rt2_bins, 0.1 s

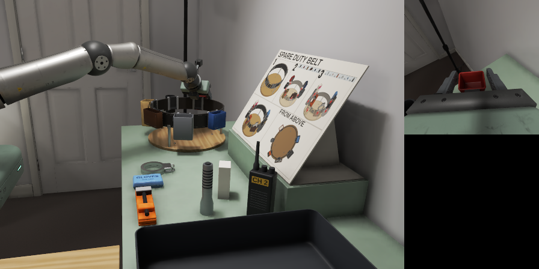R 772 490 130, 41 71 -57, 86 -50 0, 67. Camera 448 -888 434, 22 92 -32, 97 -23 2

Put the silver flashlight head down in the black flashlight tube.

0 127 127 135 128 128 128 99
